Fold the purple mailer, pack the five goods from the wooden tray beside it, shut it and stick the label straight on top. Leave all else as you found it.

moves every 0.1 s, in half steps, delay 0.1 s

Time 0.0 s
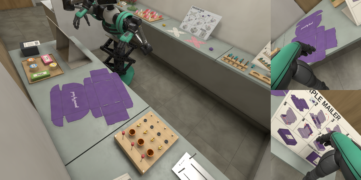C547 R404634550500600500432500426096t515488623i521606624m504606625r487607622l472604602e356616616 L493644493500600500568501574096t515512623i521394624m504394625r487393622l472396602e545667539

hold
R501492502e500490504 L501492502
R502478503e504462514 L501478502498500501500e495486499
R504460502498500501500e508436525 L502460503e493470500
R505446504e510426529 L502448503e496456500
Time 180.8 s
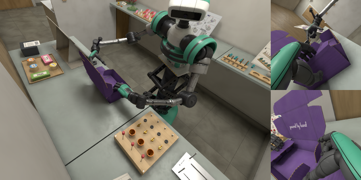C547 R451666459561543434433484428072t515488623i515606624m506543574r490540566l479539559e509649549 L495675403455583534547554430052t515474623i520406624m502408625r487415621l473418610e603663391

R528502469496522461500
R535508454497512476500
R536512451
R524508465
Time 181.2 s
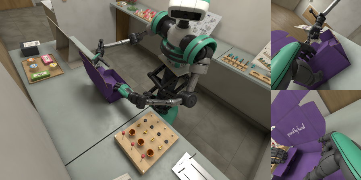C547 R459666450560527425422500438072t515488623i515606624m506543574r490540566l479539559e515654553 L495675403455583534547554430052t515474623i520406624m502408625r487415621l473418610e603664391

hold
R499502498
hold
hold
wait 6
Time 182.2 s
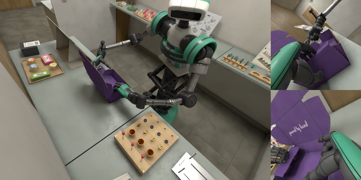C547 R460666449560527425422500438072t515488623i515606624m506543574r490540566l479539559e515655553 L495675403455583534547554430052t515474623i520406624m502408625r487415621l473418610e603664391

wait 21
R499510498
R498518497
R498522497
R498518497
R501512497
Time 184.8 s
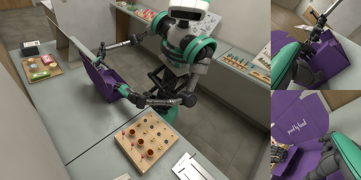C547 R460669449560527425422500438072t515488623i515606624m506543574r490540566l479539559e516655552 L495675403455583534547554430052t515474623i520406624m502408625r487415621l473418610e603664391

hold
hold
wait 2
Rt498503501i500499500 L501522502496500493500
Rt499510502i500494502 L499514503503496498500t500515501i501514501m502512500r500503500l500498500
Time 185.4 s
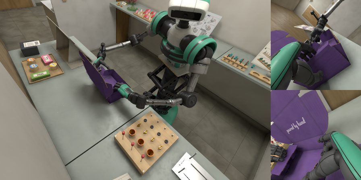C547 R460670448560527425422500438072t516488623i515606624m506543574r490540566l479539559e516656552 L495675403455583534547554430052t515474623i520406624m502408625r487415621l473418610e603664391

R497504499t499516501i500489501 L499504503509492504500i501516501m502514500r500504500
Rt499512500i500485501 L498494504514490508500i501517500m502514500
R500504500t498511500i500488500 L498486504515490510500t500504500i500515499m501512499
R502504499t498504500i500496500 L499490503509492507500i500510499m501507499r500499500
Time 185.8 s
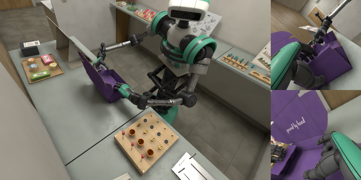C547 R460671449560527425422500438052t518501625i515593625m506543574r490540566l479539559e516656552 L495673404450578538548561437054t515487624i521417625m504419625r487418621l473416610e605666394

Rt499519500i501483500m500500498r500500498l500500498 L499496503504496502500i500504500m500499500
R500504500t499533496i502469496m500500497r500500497 Li500500501m499495501
R500504500t500536493i503465493m500500497l501500497 Li500497501m499494501
R500502500t498486500i499514500m500500502r500500502l500500501 Li500496500
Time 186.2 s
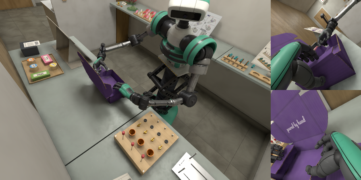C547 R460671448560528425422500438023t517520624i516572625m506544572r490540564l478540558e516656552 L494672405447575539548565441049t515488624i521426625m504422625r487418621l473416610e606667396

R501502502t497469502m500500502r500500502 Li500496500
Rt497464502m500500502r500500502l500500502 Li500495500
Rt497478498i499509500m500500501r500500501
R502506499t496486498i499505500m500500501 Li500497500
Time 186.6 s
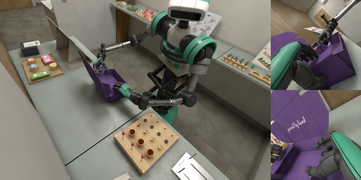C547 R460671449560527425422500438041t518508625i516583625m506543573r490540565l478539559e516656552 L494672405447575539548565441054t515489624i521421625m504418625r487417621l473416610e606667396

R500500500t495492498i499504500m500500501
Rt494497499i499504500
Rt494500500
Rt495503500 Lt500499501
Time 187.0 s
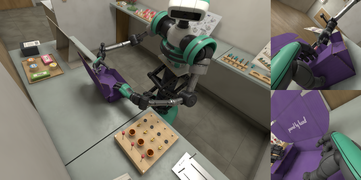C547 R460670449560528425422500437054t517496623i515587626m506543574r490540566l478539559e516656552 L494672405447575539548565441055t515489624i521418625m504418625r487417621l473416610e606667396

Rt496505500
Rt495506500i499500500
Rt496505499 Lt500499500
R502508499t496505499i499499499 L500496500501500502500
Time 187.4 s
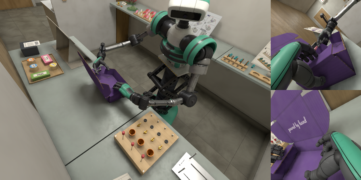C547 R460670449560528425422500437049t515502624i515588626m506544575r490540566l478539559e516656552 L494672405447575539548565441055t515488625i521418625m504418625r487417621l473416610e606667396

R504514500 L501490502502500503500
R504516500t496503500 L499490503502502503500
R504516500i499500500
Rt495500500 Lt500498499
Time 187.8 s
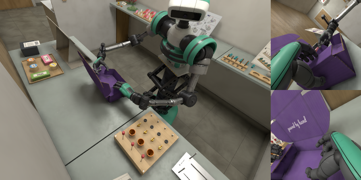C547 R460671449560527425422500438041t517509623i515586625m506543575r490540566l478539559e516656552 L495670405445574540547566442056t515489625i521418625m504418625r487417621l473416610e606667396

hold
Rt494498500 Lt501497499
Lt501497500
Rt494502500i498499500
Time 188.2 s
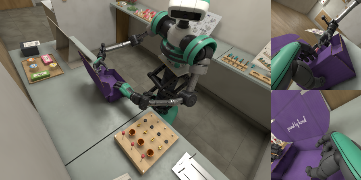C547 R460671449560528425422500438038t517511624i516586625m506543575r490540566l478539559e516656552 L494670405446574540546566442056t514489624i521418625m504418625r487417621l473416610e606667396

R503514498t497507500i499493500
R503516498t498511500i499488500 Lt501497500
R502516499t499510501i499488500
R502516499t498499500i499498500
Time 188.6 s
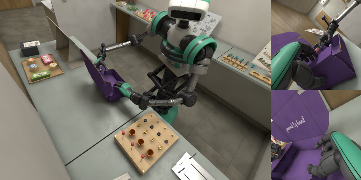C547 R460672449560528425422499438026t517519624i516578626m506543575r490540566l478539559e517656552 L494670405446574540546567442056t515489624i521418625m504418625r487417621l473416610e606667396

Rt500515496i501485496m500500498r500500498l501500499
R502514499t501529490i503471490m500500497r500500497l501500497
Rt502535486i504467486m500500497
R501510502499500498500t501523491i503479491m500500497r500500497l501500497 Lt501497501
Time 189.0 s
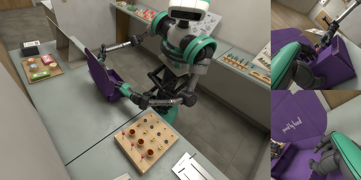C547 R460673449560528425422499438000t517536621i517557622m506543573r490540564l479539558e517657551 L495670405446574540546566442056t515489624i521418625m504418625r487417621l473416610e606667396

R501510502t500510497i501492497m500500497r500500497
Rt500502500i500498500m500500497l500500498 Lt501496500
R500512500t499497501i499503501m500500497r500500497l500500498
R500512500t499494502i499506502m500500497l500500498
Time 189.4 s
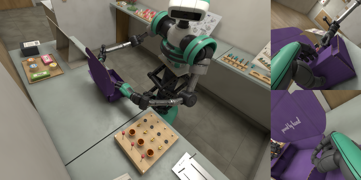C547 R460674449560527425422499438000t517542620i518553621m506544568r490540560l479540554e517657551 L495670405446574540547566441056t515489625i521418625m504418625r487417621l473416610e606667396

Rt498492503i498508503m500500497r500501497l500501498
R502514499t498490503i498510503m500500497r500501499 Lt501496500
Rt498490503i498510503m500501499r500502500l500501500
Rt497490502i498510502m500500501r500501501l500500501
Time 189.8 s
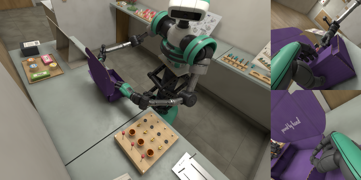C547 R460674449559527424422498438000t518538622i517555623m506544565r490540558l478540552e517657551 L495670405446574540546566441055t515488624i521418625m504418625r487417621l473416610e606667396

Ri498510502m500500503r500501502l500500502
Rt496492501m500499504r500500503l501499503
Rm500500504r500499503l501499503 Lt501498500
Ri498508502m500500504r500499503
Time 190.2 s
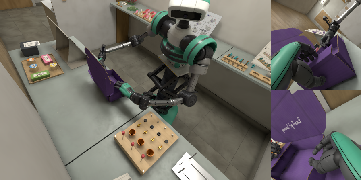C547 R460673449559527424422498438002t519534623i517559624m506544567r490541560l478540554e517657551 L495670405446574540546566441054t515487624i521418625m504418625r487417621l473416610e606667396

Rt496493501l500500502
Rm500500503r500500502
Rm500500503
Rl500500501 Lt501499500
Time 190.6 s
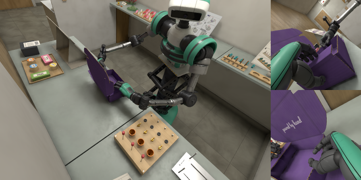C547 R460673449559527424422498438005t519532623i517561625m507543570r490541563l479540557e517657551 L495670405445574540546566441054t515487624i521418625m504418625r487417621l473416610e606667396

Ri498507501
Rr500500501
Rm500501503
Lt501499500
hold
Lt501500500
hold
R501516497502500496500
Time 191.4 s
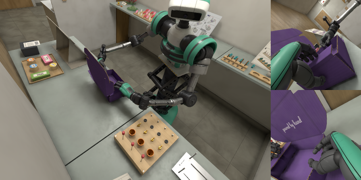C547 R460673449559528424422498438006t519531624i517561625m507543570r490541565l479540558e517657551 L495670405445573540546567441055t515488624i521418625m504418625r487417621l473416610e606667396

R501518497503500494500
R499520498505500492500
R499520498507500491500
R499522498507500489500
